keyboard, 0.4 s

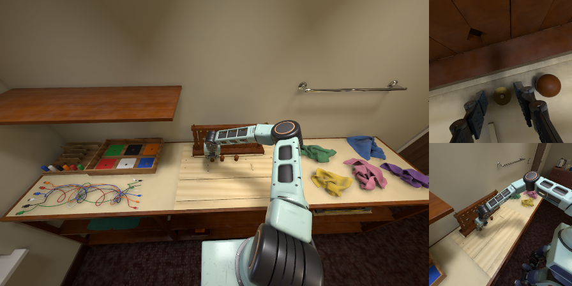R -16 765 630, -1 94 34, 100 0 4, 46. Base. Camera 814, 0 70 71, 100 0 0

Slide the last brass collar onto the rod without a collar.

> f11
